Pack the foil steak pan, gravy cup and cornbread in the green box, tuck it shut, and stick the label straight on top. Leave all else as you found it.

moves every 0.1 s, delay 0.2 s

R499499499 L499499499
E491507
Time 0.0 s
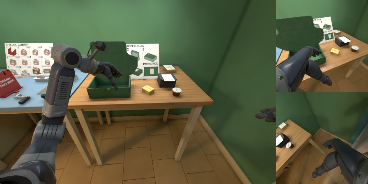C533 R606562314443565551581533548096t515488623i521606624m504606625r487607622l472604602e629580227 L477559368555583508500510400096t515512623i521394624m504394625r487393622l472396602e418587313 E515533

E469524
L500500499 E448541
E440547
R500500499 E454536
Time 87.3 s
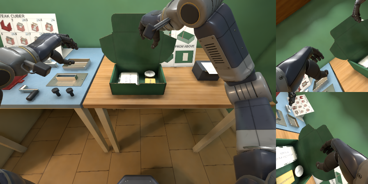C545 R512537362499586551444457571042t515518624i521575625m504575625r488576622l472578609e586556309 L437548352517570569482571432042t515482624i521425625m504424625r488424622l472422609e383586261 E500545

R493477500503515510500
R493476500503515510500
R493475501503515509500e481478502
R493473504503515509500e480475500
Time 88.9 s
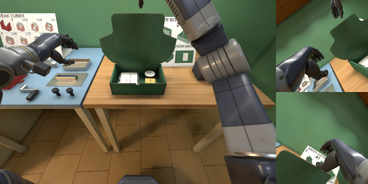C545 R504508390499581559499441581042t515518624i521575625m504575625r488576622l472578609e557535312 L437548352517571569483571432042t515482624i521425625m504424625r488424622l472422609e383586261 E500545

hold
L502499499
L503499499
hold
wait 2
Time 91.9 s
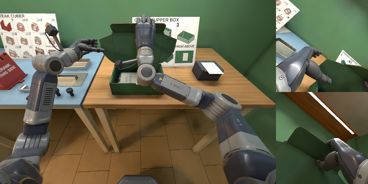C545 R504535383498508600500400508032t516525623i521572625m504573625r488569622l473580609e578579310 L453552384583516553553504415096t515508624i521397625m504398625r488398622l472400605e406602283 E500545

R501524495i500504500r500506500l499497501 L504501506498499492500
R501522497500500501500
R501520499l500497500
R501519502i500497501e501506497
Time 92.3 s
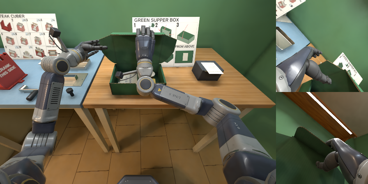C545 R504544379499506600499400506044t515519624i521579625m504578625r488578622l472579609e580584307 L455553388585505553553491416096t515508624i521397625m504398625r488398622l472400605e411604286 E500545

R501514503i500494501m500493500r500495499
Ri500492500m500492499r500494499l500501500
Ri500491499m500490499r500494499
Ri500490499m500489498r500494499
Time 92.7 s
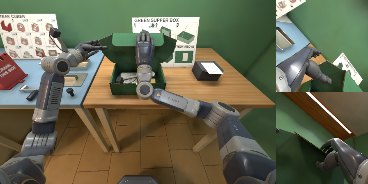C545 R504549379499506600500400506048t515519624i521582626m504582626r487579622l472576609e580587306 L455553388584505553554491416096t515508624i521397625m504398625r488398622l472400605e411605286 E500545

Ri500490499m500488498
Ri500490499m500488498
R501503502t500495500i500495499m500492498r500501500l500505500
R501493502t500487500i500507500m500504499r500508501l500513499
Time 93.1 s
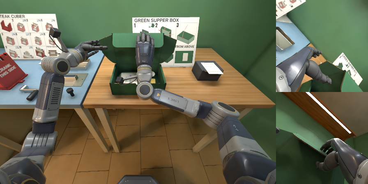C545 R504549379499506600500400506045t515519624i521578626m504580626r487575621l472577609e580587306 L455553388584505553554491416096t515508624i521397625m504398625r488398622l472400605e411605286 E500545

R501481502t500479500i499519500m500517499r500517501l500519496
R501472502t500478500i499525500m500521500r500519500l500518494
R504469502m500520499r500517499e500482507
R520477501t500493499m500512500r500512499e514487499
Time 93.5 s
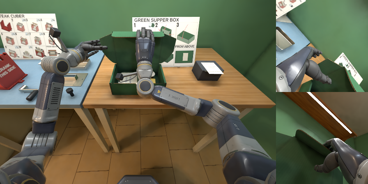C545 R504544380499507600500400507071t515503625i521589626m504587625r487586622l472593607e580586307 L455553388584505553554491416096t515508624i521397625m504398625r488398622l472400605e411604285 E500545

R539488501r500508500e531498487
R550496500m500501500l500501500e539503479
R553499499i501501500e540505474
R553500499e538505471
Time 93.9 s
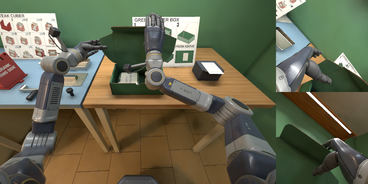C545 R516536381499507600500400507095t515492624i520601626m504603625r487602622l472601603e586581305 L455552388584505553554491416096t515508624i521397625m504398625r488398622l472400605e411604285 E500545

R552500499e535503470
R548501500498498504500e529505471
R542502501496497508500e521506475
R531502501494495511500
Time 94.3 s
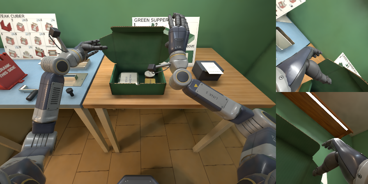C545 R538536381499508600501400508096t515492624i521602625m504602625r487603622l472602604e603583293 L455553388584505553553491416096t515508624i521397625m504398625r488398622l472400605e411604285 E500545

R520503501493494513500
R511504501492494514500
R506504502492494514500
R503504502492494514500e501499499
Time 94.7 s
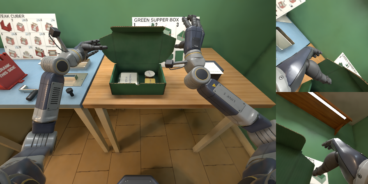C545 R550538382488516598517403518096t515492624i521602625m504602625r487603622l472602604e610585284 L455552388584505553554491416096t515508624i521397625m504398625r488398622l472400605e411604285 E500545

R502504502492494514500e501498500
R501504501492494514500e501498500
R501504501492494514500e501499500
R501504502493494514500e500499500
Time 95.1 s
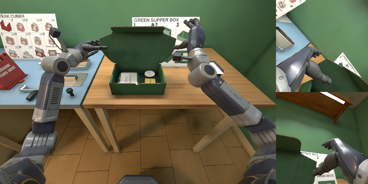C545 R551540383474524594535412533096t515492624i521602625m504602625r487603622l472602604e611585283 L455553388584505553554491416096t515508624i521397625m504398625r488398622l472400605e411604285 E500545

R500505502493494514500e500499500
R500505502492494515500e502498499
R500504502492493514500e502498499
R500504502492493514500e502498499
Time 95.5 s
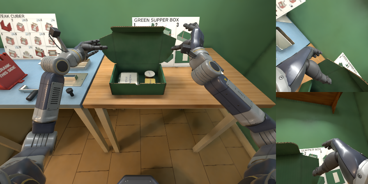C545 R551543384460528587549426546096t515492624i521602625m504602625r487603622l472602604e612585283 L455553388584505553554491416096t515508624i521397625m504398625r488398622l472400605e411604285 E500545

R501505502492494514500e501499499
R501505502492494514500e502498498
R500506502492494514500e503496498
R500506502492494514500
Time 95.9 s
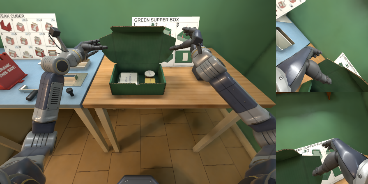C545 R550545386445528579558445560096t515492624i521602625m504602625r487603622l472602604e612584282 L455552388584505553554491416096t515508624i521397625m504398625r488398622l472400605e411604285 E500545

R500505502492494514500
R500505502492494514500
R500505502493493514500
R500506502493493514500
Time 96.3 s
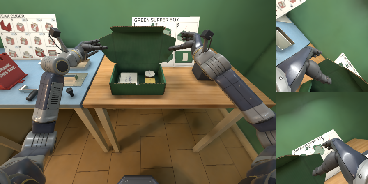C545 R550548387433524570562467571096t515492624i521602625m504602625r487603622l472602604e614583281 L455553388584505553554491416096t515508624i521397625m504398625r488398622l472400605e411604285 E500545

R500506502492494514500e504495497
R500506502492494514500e505492497
R500506502492494514500
R500505502493494513500
